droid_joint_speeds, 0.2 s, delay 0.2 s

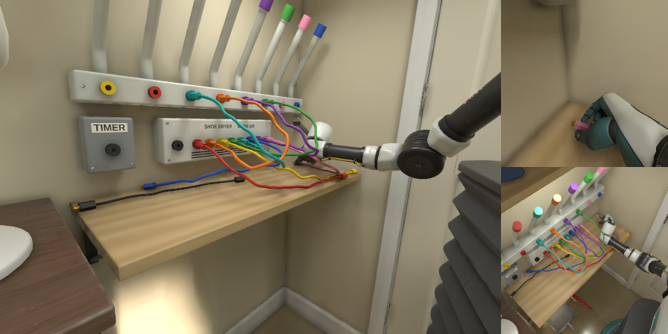R joints 30 34 63 -19 -58 111, 564 -643 796, 58 -22 -79, -18 -97 14, 5, tips 17 34 125, 16 65 126, 6 44 74, -10 40 66, -21 39 59. Torso joints 255. Base. Camera 298 355 979, 43 -88 -20, -89 -45 3

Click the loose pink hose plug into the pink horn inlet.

[-0.01, 0.04, 0.02, 0.12, -0.01, -0.03, 1.00, 0.003, 0.035, -0.013, 0.007, -0.033, -0.013, -0.002, 0.000, -0.012, 0.000, 0.000, -0.016, 0.002, 0.004, -0.013, 0.000, 0.000, 0.000, 0.00]
